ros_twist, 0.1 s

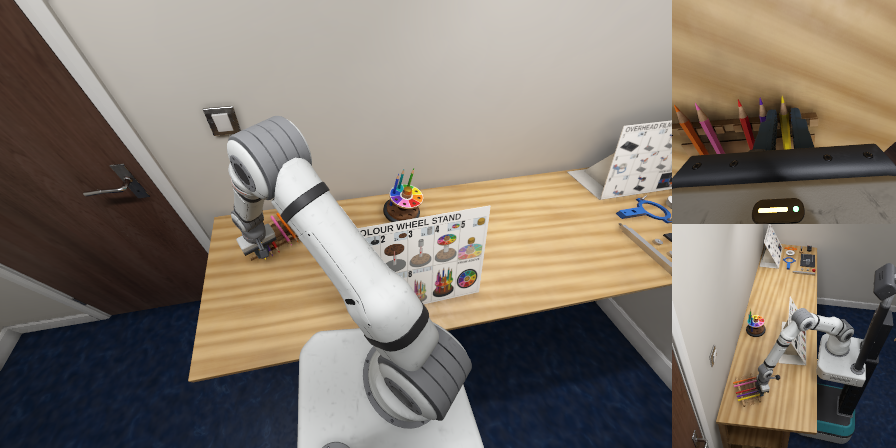R 482 373 32, 8 6 -99, -51 86 0, 17. Base. Camera -1 145 784, 62 -4 -78, -7 -100 0

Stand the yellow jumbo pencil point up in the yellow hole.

twist: {linear: {x: -0.002, y: 0.001, z: -0.017}, angular: {x: 0.00, y: 0.00, z: 0.00}}
gripper: {position: 0.017}
cmd_vel: {linear: {x: 0.000, y: 0.000}, angular: {z: 0.00}}
